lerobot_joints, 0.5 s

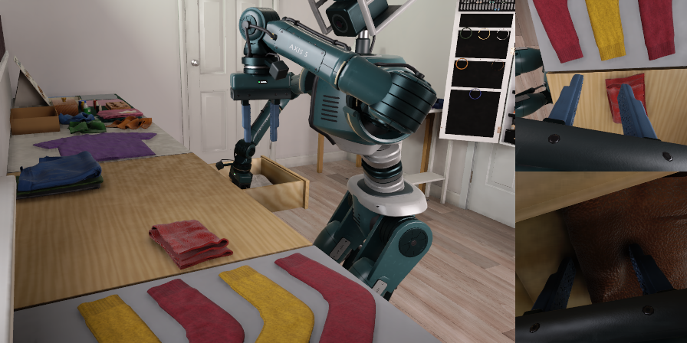R joints 39 81 -88 104 52 -41 29, 312 -457 689, 16 -9 -98, 22 -97 13, 62. L joints 116 70 -87 113 110 -113 -42, 359 327 1125, -1 2 -100, 100 0 -1, 41. Torso joints 386. Base. Camera 519 1219 1337, -16 -94 -30, -99 17 1
{"right_j1.pos": 39.3, "right_j2.pos": 81.3, "right_j3.pos": -88.5, "right_j4.pos": 103.5, "right_j5.pos": 52.0, "right_j6.pos": -41.5, "right_j7.pos": 28.8, "right_grip.pos": 57, "left_j1.pos": 116.2, "left_j2.pos": 70.0, "left_j3.pos": -86.8, "left_j4.pos": 113.3, "left_j5.pos": 110.0, "left_j6.pos": -113.0, "left_j7.pos": -42.5, "left_grip.pos": 37, "t1.pos": 385.7, "forward.pos": 0.0, "left.pos": 0.0, "turn_left.pos": 0.0}

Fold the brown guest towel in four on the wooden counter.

{"right_j1.pos": 39.1, "right_j2.pos": 81.0, "right_j3.pos": -88.5, "right_j4.pos": 103.3, "right_j5.pos": 51.0, "right_j6.pos": -41.5, "right_j7.pos": 29.6, "right_grip.pos": 57, "left_j1.pos": 116.2, "left_j2.pos": 69.9, "left_j3.pos": -86.8, "left_j4.pos": 113.2, "left_j5.pos": 110.0, "left_j6.pos": -113.0, "left_j7.pos": -42.4, "left_grip.pos": 37, "t1.pos": 385.5, "forward.pos": 0.1, "left.pos": 0.0, "turn_left.pos": 0.0}
